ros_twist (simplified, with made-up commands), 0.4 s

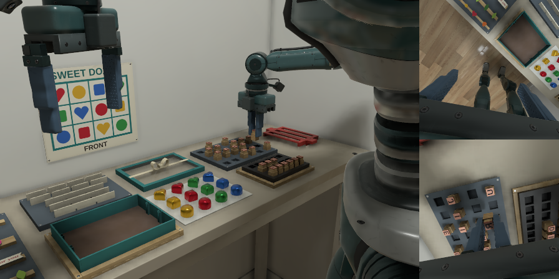R 312 -504 76, 0 0 -100, -87 49 0, 17. L 384 162 295, 0 0 -100, 0 -100 0, 110. Base. Camera 91 515 398, 32 -89 -32, -94 -34 -1

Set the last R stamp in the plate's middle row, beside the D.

right_twist: {linear: {x: -0.155, y: 0.172, z: -0.002}, angular: {x: 0.00, y: 0.00, z: 0.00}}
right_gripper: {position: 0.000}
left_twist: {linear: {x: 0.000, y: 0.000, z: 0.000}, angular: {x: 0.00, y: 0.00, z: 0.00}}
left_gripper: {position: 0.110}
cmd_vel: {linear: {x: 0.000, y: 0.000}, angular: {z: 0.000}}
